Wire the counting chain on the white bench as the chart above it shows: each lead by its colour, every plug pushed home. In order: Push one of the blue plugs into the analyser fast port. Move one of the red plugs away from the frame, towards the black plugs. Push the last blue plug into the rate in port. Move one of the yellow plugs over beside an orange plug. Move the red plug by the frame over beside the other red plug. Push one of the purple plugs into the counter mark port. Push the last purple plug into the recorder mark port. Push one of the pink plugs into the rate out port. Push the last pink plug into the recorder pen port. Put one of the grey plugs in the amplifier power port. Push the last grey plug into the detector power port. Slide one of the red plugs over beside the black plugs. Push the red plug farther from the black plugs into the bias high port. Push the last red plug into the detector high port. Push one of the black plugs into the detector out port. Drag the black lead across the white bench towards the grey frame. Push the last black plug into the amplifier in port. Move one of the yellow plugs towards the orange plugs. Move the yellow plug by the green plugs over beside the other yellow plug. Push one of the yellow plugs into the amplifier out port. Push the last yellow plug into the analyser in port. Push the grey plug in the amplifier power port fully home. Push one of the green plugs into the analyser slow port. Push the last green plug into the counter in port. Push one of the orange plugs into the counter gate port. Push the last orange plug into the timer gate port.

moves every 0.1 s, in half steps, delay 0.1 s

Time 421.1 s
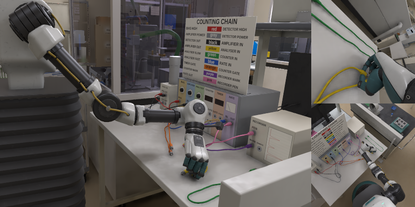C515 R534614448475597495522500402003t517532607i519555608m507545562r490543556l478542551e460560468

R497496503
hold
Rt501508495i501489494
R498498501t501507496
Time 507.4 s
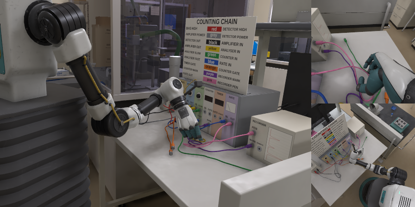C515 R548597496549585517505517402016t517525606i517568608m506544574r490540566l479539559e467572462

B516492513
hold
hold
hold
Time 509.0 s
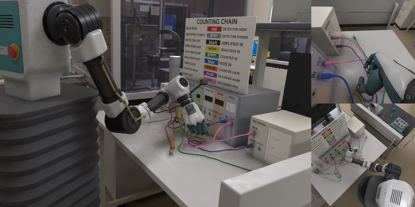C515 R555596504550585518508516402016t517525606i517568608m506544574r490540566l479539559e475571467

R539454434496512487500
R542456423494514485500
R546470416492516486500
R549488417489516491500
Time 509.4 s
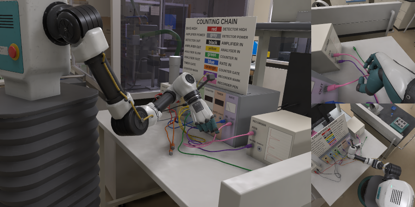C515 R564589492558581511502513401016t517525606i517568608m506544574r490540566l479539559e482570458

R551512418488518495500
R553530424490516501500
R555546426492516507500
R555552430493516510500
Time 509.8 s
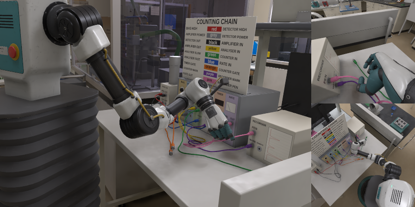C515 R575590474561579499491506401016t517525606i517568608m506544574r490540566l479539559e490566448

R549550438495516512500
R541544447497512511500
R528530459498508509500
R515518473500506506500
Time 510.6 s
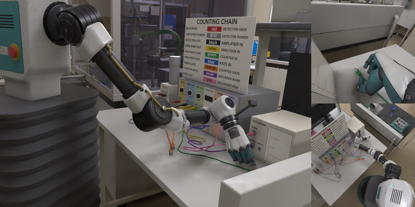C515 R587604457551585488477500403016t517525606i517568608m506544574r490540566l479539559e498560449

hold
hold
R499498502
hold
R499496502
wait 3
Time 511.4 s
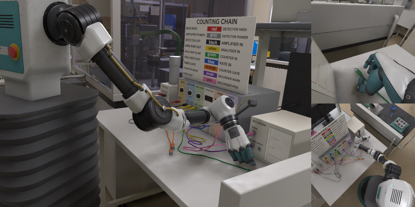C515 R587604458551585488477500403016t517525606i517568608m506544574r490540566l479539559e498560449

R512502490t500499500i500501500
R527510480
R532520474
R523528479
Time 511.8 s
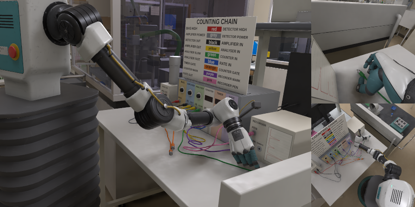C515 R591606455551585488477500403017t517524606i517569608m506544574r490540566l479539559e500558451

R505530488
R489528497
R485522500
R492516500
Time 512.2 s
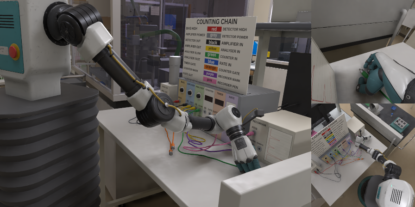C515 R592613453551585488477500403017t517524606i517569608m506544574r490540566l479539559e501558453

R496508501
hold
Ri499501500
Rt500505500i500495500
hold
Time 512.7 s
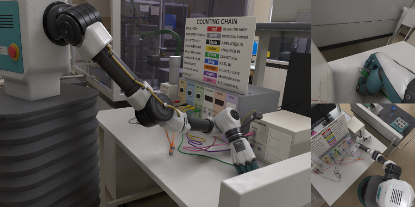C515 R592614453552585488477500403017t518524606i517569607m506544574r490540566l479539559e500558454

hold
Ri500496500
Rt499502500i500496500
Ri500496501
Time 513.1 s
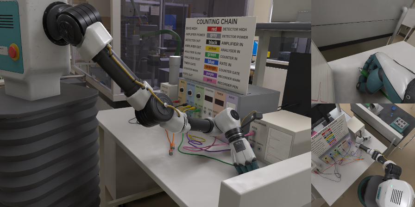C515 R592614453552585488477500403009t518529606i518563607m506543574r490540566l479539559e500558454

Rt499503501i500496501
Rt500504501i501496501
Rt500503500i500498500
Rt500505497i501495497m500500499r500500499l500501499
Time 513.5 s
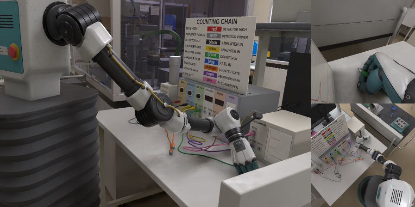C515 R592614453552585488477500403005t518531607i518560608m506543574r490540566l479539559e500558454

Rt501510495i502490494m500500497r500500497l500500498
Rt501514492i503486491l501500497
Rt501513494i502487493m500500497r500500497l501501497
Rt501514493i502486492m500500497r500500497
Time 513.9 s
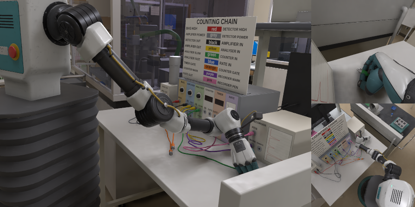C515 R592615453551585488477500403001t518535604i519558607m506544571r490540563l479539557e500558454

Rt501513494m500500497l501501498
Rt502513494i499485491m500500497r500500497l500500498
Ri499485491m500500497l500500498
Rm500500497r500501497l500500498
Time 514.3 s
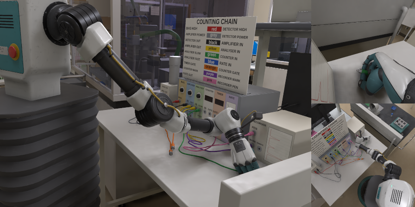C515 R592615453551585488477500403000t517535605i519558607m506544567r490540560l479540554e500558454

hold
Rm500501497r500501498l500501498
R498496499t502512494i502487492r500501498
R498490499t502511495i502487493
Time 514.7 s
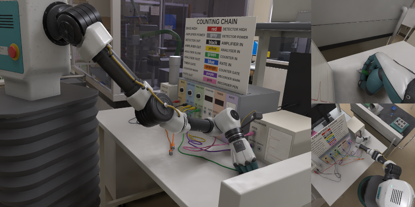C515 R592615453551585488477500403001t517535605i519558607m506544564r490541557l478541552e500558454

R496476499r500501499l500501499
R496458501t502507497i501491495r500501499
R492436500499500498500t502503499i501494497
R490416503r499501499
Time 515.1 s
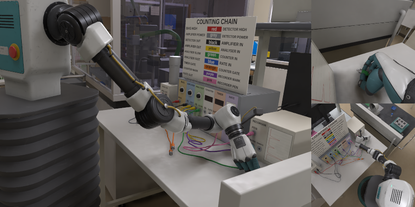C515 R591610453551585488477500403001t518535605i519558608m506545563r490542556l478542551e500558452

R482408509501498498500
R477404521501492498500t500506497i501493496r500501500
R466416539503484495500t500507496i501492495
R453428561506478492500t501508496i502491495
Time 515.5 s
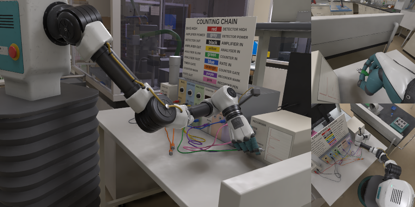C515 R588592456554584491481501402002t518534606i518558608m506545563r490543556l478542551e501557443

R443448577508474493500t501510496i502490494
R435464592513472494500t501511495i502489493
R435482598515472496500
R435492604516474499500t502512495i503488493
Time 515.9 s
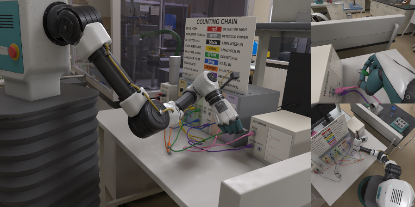C515 R577582473558581507499509400002t518534606i518558607m506545563r490543556l478542551e496561440

R439498607518474503500
R442500609516474506500t502508497i501491495
R444498608517476508500t502506497
R443494610517476508500t503504498i496493496
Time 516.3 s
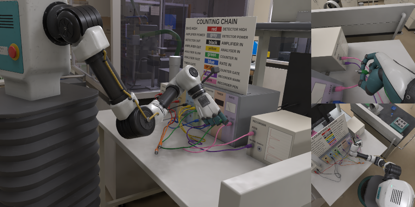C515 R565582495553581526517520403001t517535606i522557608m506545563r490543556l478542551e486568451

R446494609517476508500i499494497
R451496610517474510500
R459504610515476508500
R470512613515476508500
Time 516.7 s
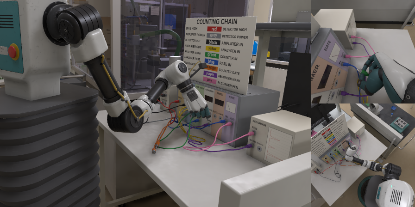C515 R554582518542580544531533411002t519534606i518557608m506545563r490543556l478542551e476571467

R481522606512478507500t501506497
R489528593510480505500
R493528571507486502500t501508497i501492496
R497522547504490501500t501509496i502491495
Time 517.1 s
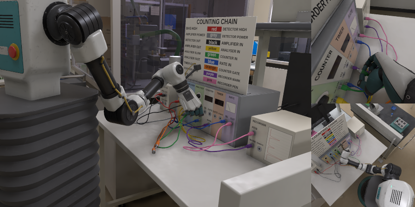C515 R551587540531578555542540419002t519534606i518557608m506545563r490543556l478542551e471568481

R498512523502494501500t501510496i502490495
R500504508t501509496i501491495
Rt501505498i501494497
hold
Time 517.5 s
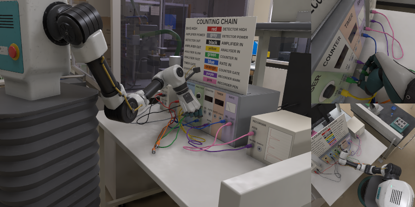C515 R551590545529577557544542421002t518534606i518557608m506545563r490543556l478542551e471567484

hold
hold
hold
R497496497
hold
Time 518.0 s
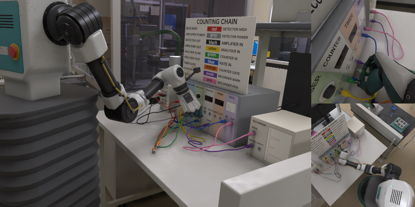C515 R551590545529577557544542421002t519533607i519557608m506545563r490543556l478542551e471567484

hold
hold
R508504506499492502500
R520508513498484507500
R525506514497486505500
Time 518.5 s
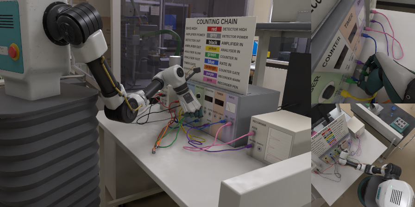C515 R551591545527577557546542422002t519533607i519557608m506545563r490543556l478542551e471567484

R518500511t501507497
R509496508t501506497
R504494505
R503496503
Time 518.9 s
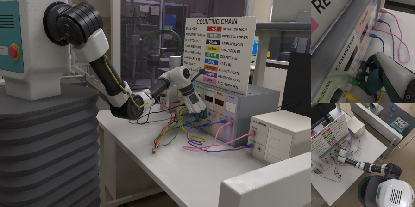C515 R555592547522579558549542424002t519534606i519557608m506545563r490543556l478542551e476564485

R505496503
R505492503
R504490501
R504488501
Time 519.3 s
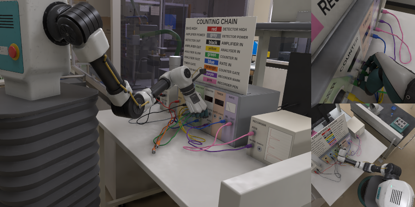C515 R557592548522579558549542424002t519534606i519557608m506545563r490543556l478542551e477564486

R504490501
R504490501t501508497i501493496
Rt501509496i501491495
Rt502510496i502490495
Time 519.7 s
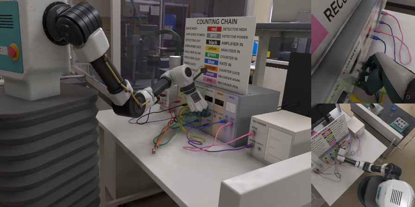C515 R558591548522579558549542424002t518534606i518557608m506545563r490543556l478542551e478563486

Rt502511495i502489494
Rt502512494i502488493
hold
Rt503517491i504483489
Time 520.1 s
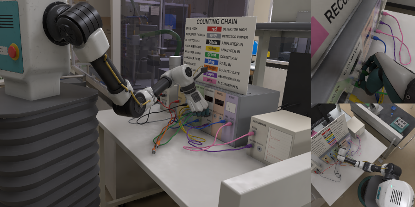C515 R558590548522579558549542424001t518534606i518557608m506545563r490543556l478542551e478563486

R502494506t503520489i504481487
R502494508t503520488i504480486
Ri505480486
R500492506502500499500
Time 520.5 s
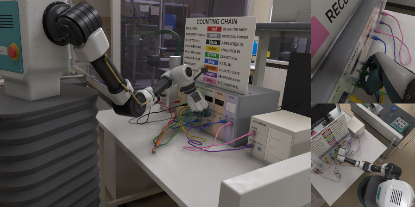C515 R558591548522579557549542424001t518535606i519558608m506545563r490543556l478542551e478563487

hold
hold
R502494508
R505494509
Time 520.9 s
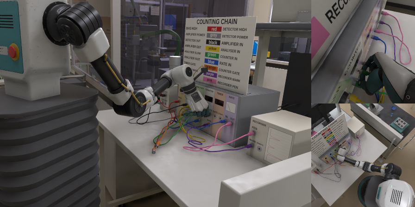C515 R558590548522579558549542424001t518535606i518558608m506545563r490543556l478542551e478563487

R505492511
R508492512
R508492514
R511492516
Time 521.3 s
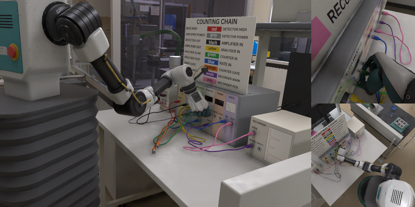C515 R558591548522579557549542424001t517535606i518558608m506545563r490543556l478542551e479562487

R511492518
R511492518
R509492516
R509492518
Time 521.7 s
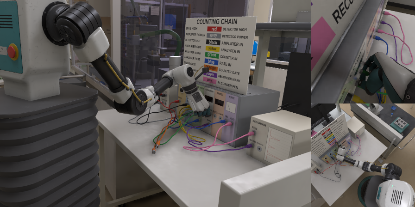C515 R559591549522579557548542423001t517536605i518558608m506545563r490543556l478542551e479561488

hold
hold
hold
R502494506
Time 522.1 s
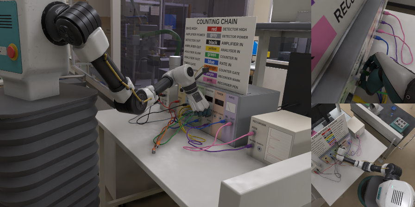C515 R559591550522579557548542423000t516536605i518558608m506545563r490543556l478542551e479561489

R496496499500500500500t503515492i504483490
R493496498t500505497i501494497
R494496500500500500500t499499500i500501500
Rt499497500i499503500
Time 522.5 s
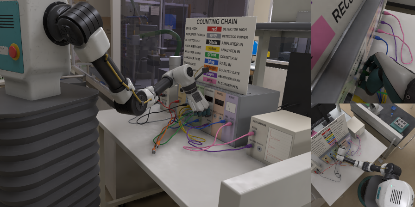C515 R559591549522579557548542423001t517535605i518558608m506545563r490543556l478542551e479562488

Rt499495501i499505500
Rt500492500i499507499m500499505r500498504l501498504
Rt501495501i499507499m500498507r500499504l500499503
R498496499i500503499m500499509r500498507l501498506
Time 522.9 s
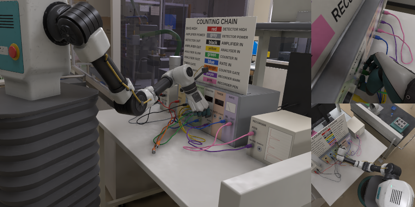C515 R559591550522579558548543423011t516528606i517565608m506544566r490542558l478541553e479562488

Rm500500506r500499504l500499503
Ri500499500m500501504r500500503l500500503
Rr500500502l500500502
Rr500500502
Ri500499500m500500501r500500502
